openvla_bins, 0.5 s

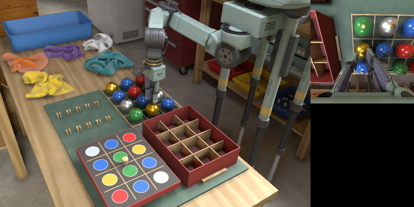R -9 -28 1170, -3 82 58, -53 -50 69, 22. Base. Camera 751, 2 -82 -58

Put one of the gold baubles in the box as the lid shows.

128 133 131 128 128 128 47 128 128 128
